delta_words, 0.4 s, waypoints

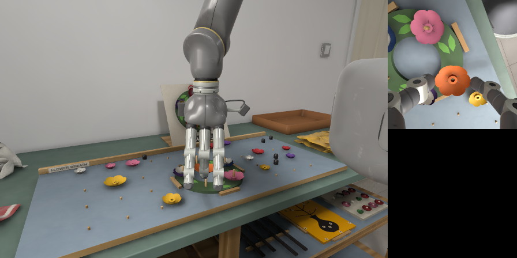R 27 235 534, 0 100 0, -7 0 -100, 54, tips 0 -39 176, 30 112 167, 0 38 178, -30 111 168. Base. Camera 327, 0 27 96, 100 0 0

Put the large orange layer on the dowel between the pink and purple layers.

R right 5 down 5 away 2 ccw 1 close 15t500504499i500500500m500495499r500506495 B500500500
